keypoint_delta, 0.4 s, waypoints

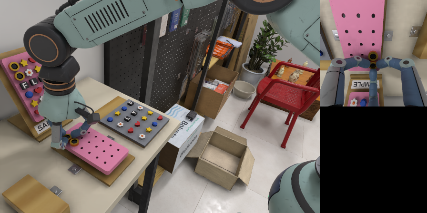R -169 427 388, -1 100 -1, -86 -1 -50, 16, tips 0 -17 130, 13 8 131, -14 7 131. Base. Camera 464, 9 60 79, 99 -15 0

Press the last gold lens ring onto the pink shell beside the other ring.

R499495500506500502497501498t500499501i501499500m501500500 B500501500
